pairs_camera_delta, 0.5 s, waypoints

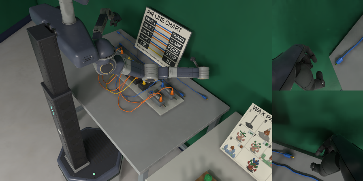R 382 -98 1616, -37 31 88, 77 -44 47, 12, tips 15 27 125, 15 65 125, 7 44 74, -10 40 66, -21 39 60. L -178 -559 2040, -24 30 92, -79 50 -36, 15, tips 17 -26 107, 17 -68 108, 7 -43 74, -10 -40 67, -21 -39 60. Base. Camera 1980, 1 -72 -70

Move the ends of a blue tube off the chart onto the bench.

R: position x=-61 y=-26 z=+79 rotation rx=+5.4 ry=-2.8 rz=+3.1 grip=+1 thumb thumb_x=+0 thumb_y=+0 thumb_z=+0 index index_x=+0 index_y=+0 index_z=+0 middle middle_x=+0 middle_y=+0 middle_z=-1 ring ring_x=+0 ring_y=+0 ring_z=+0 little little_x=+0 little_y=+0 little_z=+0 | L: position x=+22 y=+36 z=+62 rotation rx=-11.4 ry=-0.1 rz=-1.4 grip=-1 thumb thumb_x=+0 thumb_y=+0 thumb_z=+0 index index_x=-1 index_y=+0 index_z=+0 middle middle_x=+0 middle_y=+0 middle_z=+0 ring ring_x=+0 ring_y=+0 ring_z=+0 little little_x=+0 little_y=+0 little_z=+0 | base forward=+0 left=+0 turn_left=+0.0
